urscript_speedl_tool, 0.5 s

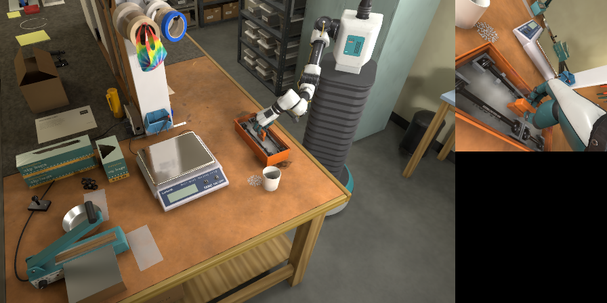R 167 1027 1229, -16 94 29, -89 0 -46, 11, tips 14 33 124, 23 59 125, 6 59 125, -10 43 56, -22 42 51. Base. Camera 1120, 0 69 72, 100 0 0

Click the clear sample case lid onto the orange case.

speedl(in_tool([0.004, -0.004, 0.021, 0.00, 0.00, 0.00]), a=5)
rq_move(255)
set_thumb([0.000, 0.000, 0.000])
set_index([0.000, 0.000, 0.000])
set_middle([0.000, 0.000, 0.000])
set_ring([0.000, 0.000, 0.000])
set_little([0.000, 0.000, 0.000])
set_base([0.000, 0.000, 0.000])
